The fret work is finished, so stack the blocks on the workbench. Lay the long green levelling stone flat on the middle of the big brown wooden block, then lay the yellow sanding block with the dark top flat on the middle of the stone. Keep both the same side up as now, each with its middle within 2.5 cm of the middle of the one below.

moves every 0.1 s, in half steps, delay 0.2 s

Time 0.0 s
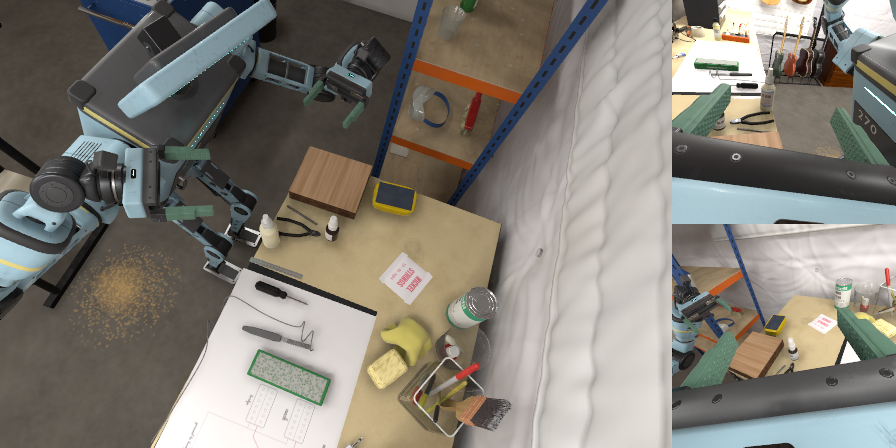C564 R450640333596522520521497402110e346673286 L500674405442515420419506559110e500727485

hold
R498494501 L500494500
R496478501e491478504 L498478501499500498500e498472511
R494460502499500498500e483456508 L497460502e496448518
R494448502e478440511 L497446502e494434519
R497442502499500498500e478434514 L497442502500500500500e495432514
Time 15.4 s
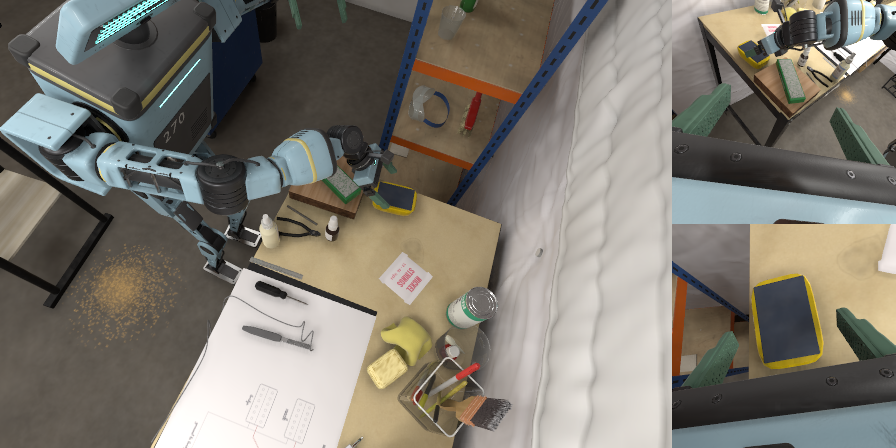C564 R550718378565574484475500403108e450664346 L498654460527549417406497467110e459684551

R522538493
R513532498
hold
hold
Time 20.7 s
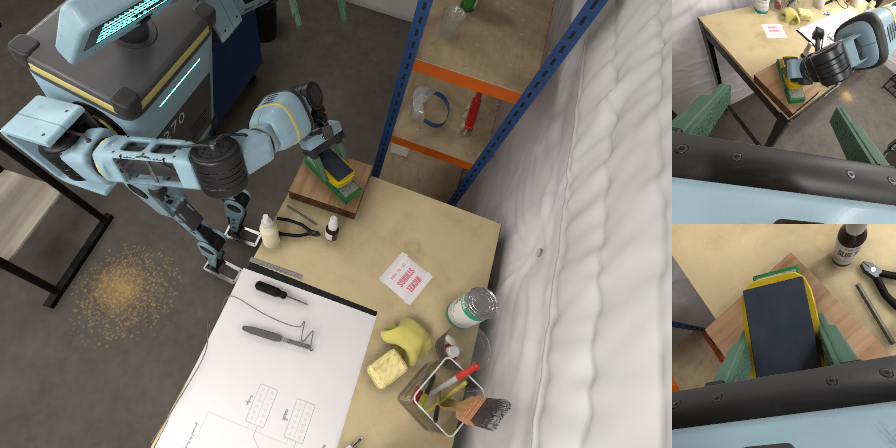C564 R510712388540579453424500435062e450653349 L498654460527549417406497467110e459684551

hold
R500500500500500500500
hold
hold
hold
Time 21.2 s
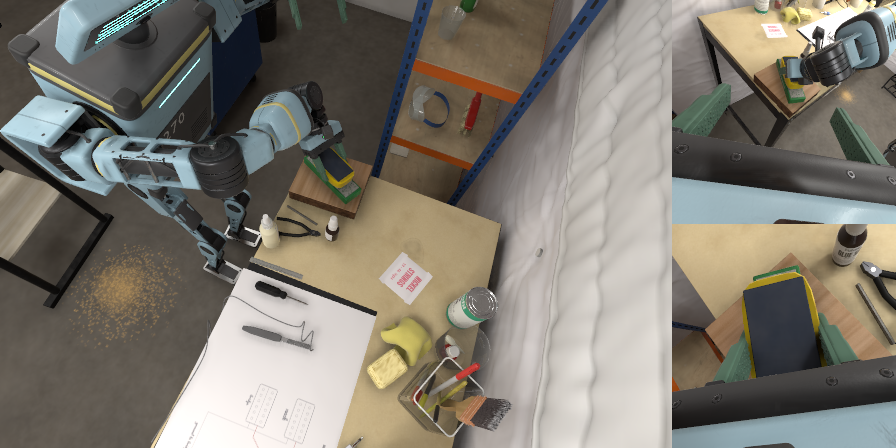C564 R510712388540579453424500435062e450653349 L498654460527549417406496467110e459684551

R502500499500500500540
R502500499500500500540
R500500500500500500540
R500502500500500500528
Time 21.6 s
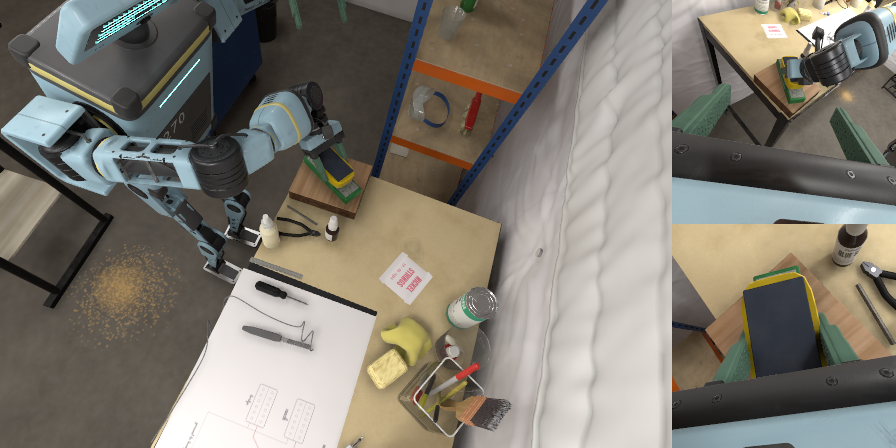C564 R510712388541579453424500435063e450653349 L498654460527549417406497467110e459684551

hold
R500500500
hold
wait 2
R492482509
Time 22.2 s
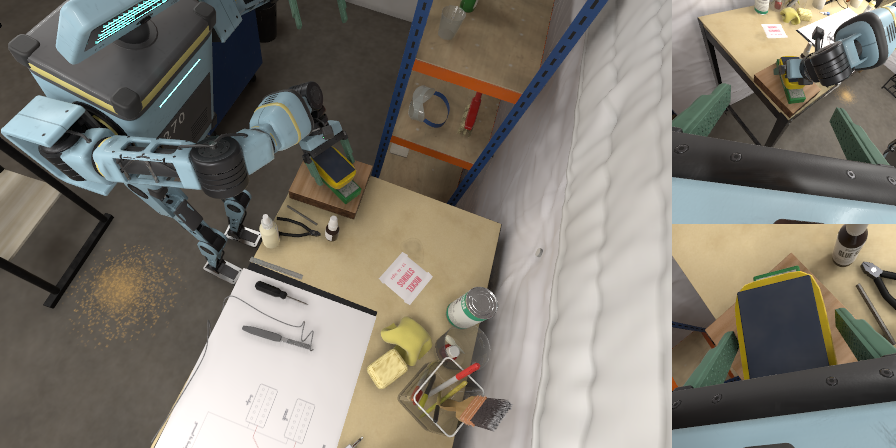C564 R511713388541579453424500435106e450653349 L498654460527549417406497467110e459684551

R482460519
R473440530
R468432537501500502500
R464430542 L500500500
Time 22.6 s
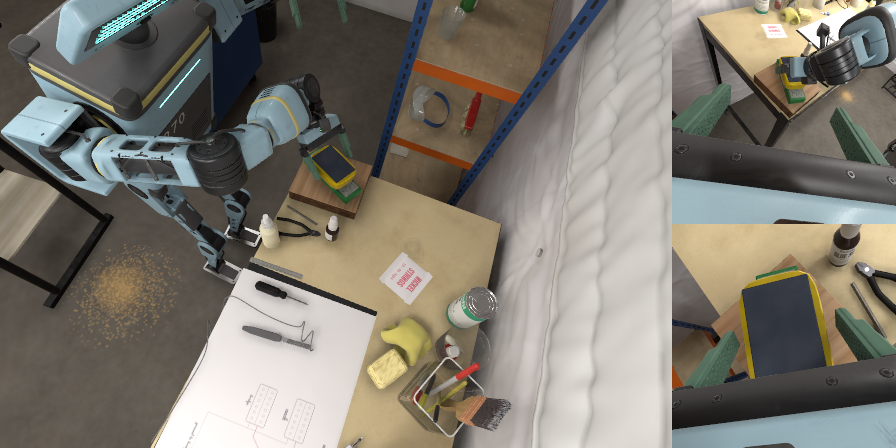C564 R508707390541578453424500435106e449651349 L498654460527549417406497467110e459684551

R464438545e490452530
R466448541e487446532
R472462533e488456527
R484482519e495482514
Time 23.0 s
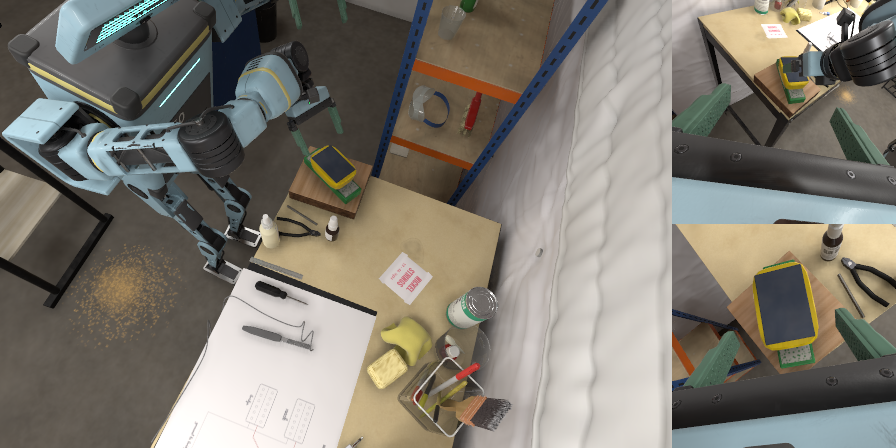C564 R500693399540579454424500435106e448642354 L498654460527549417406497467110e459684551

hold
hold
hold
hold
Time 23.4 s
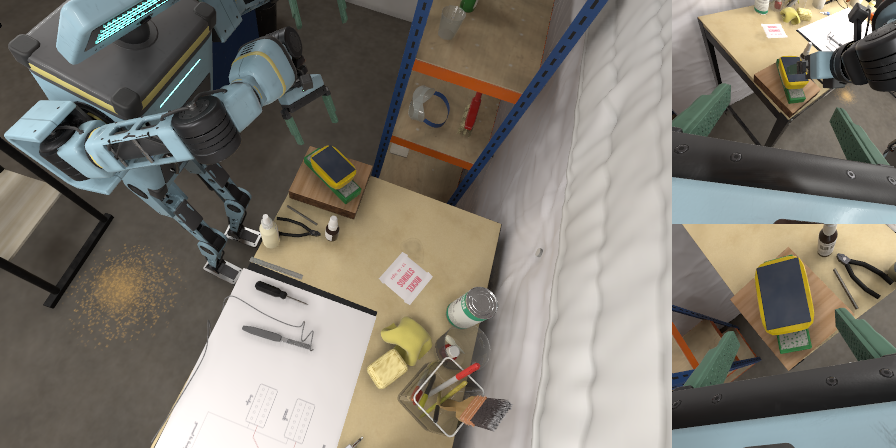C564 R497689403540579454424500435106e446636357 L498654460527549417406496467110e459684551

hold
R500500500
hold
hold
